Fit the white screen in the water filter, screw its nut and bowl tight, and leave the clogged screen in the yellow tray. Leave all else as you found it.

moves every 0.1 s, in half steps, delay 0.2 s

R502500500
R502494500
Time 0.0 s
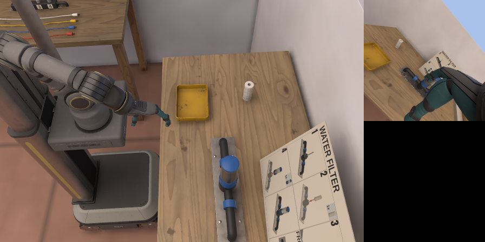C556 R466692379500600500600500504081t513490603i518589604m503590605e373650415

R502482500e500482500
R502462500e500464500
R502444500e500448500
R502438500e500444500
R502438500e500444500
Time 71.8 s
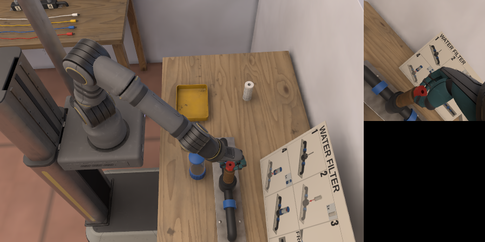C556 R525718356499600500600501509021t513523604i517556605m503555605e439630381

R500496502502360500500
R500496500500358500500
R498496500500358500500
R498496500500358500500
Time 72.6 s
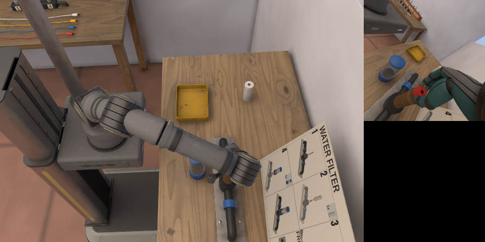C556 R525717356502600501488499599021t513522605i517556605m503554605e457651357

hold
hold
R500496500498502500500
R500480500498508500500t501521492m501495498
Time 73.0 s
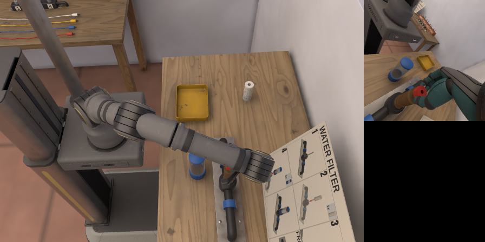C556 R525717356500600501468499595021t513522605i518556605m503554605e464657357

R495464495498518500500
R475458479500538500500
R451464459500558500500
R426484438500578500500
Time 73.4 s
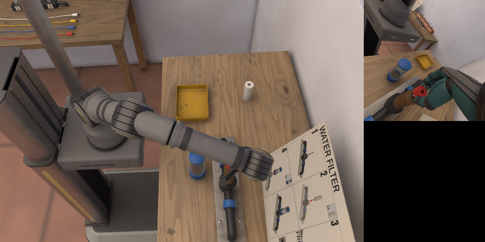C556 R524713355500600500474500597021t512523604i518556605m503555605e463655358

R411506426500590500500
R409534423500598500500
R416558430502602500500
R435586444502602500500
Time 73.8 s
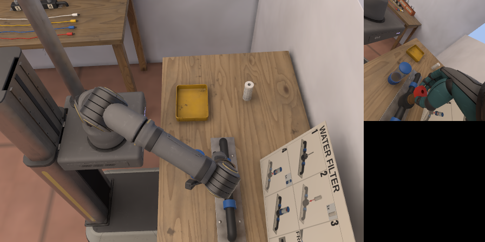C556 R514711347500600500512500599020t511523604i518556605m504555605e448644358

R455608460500600500500t504520494m500493498
R477622478500594500500
R490628490498584500500
R498630498498564500500
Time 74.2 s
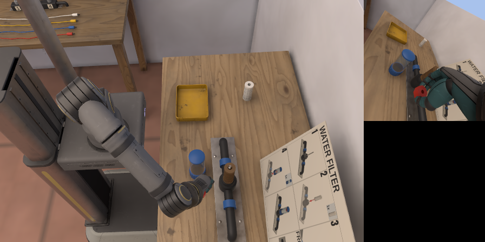C556 R501726336500600501571499570021t512523604i518556605m503555605e437638360

R500626500498544500500
R500608502
R502588502
R502562502
